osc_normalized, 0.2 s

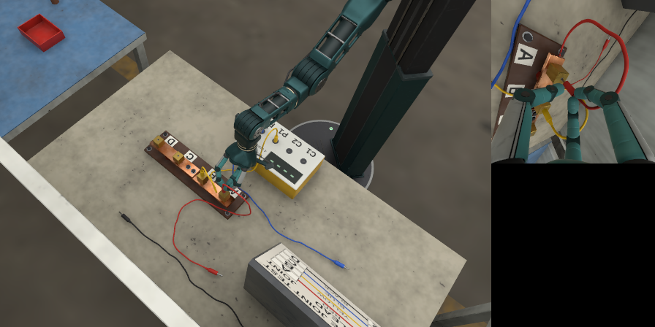R 589 403 134, 49 44 -75, 57 49 66, 13, tips 0 -25 152, 10 6 151, -8 4 149. Base. Camera 641 894 1228, -10 -45 -89, -99 15 4

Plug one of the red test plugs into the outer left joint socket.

[-0.010, -0.007, -0.007, 0.000, 0.000, 0.000, 1.00, 0.000, 0.000, 0.000, 0.000, 0.000, 0.000, 0.000, 0.000, 0.000, 0.000, 0.000, 0.000]
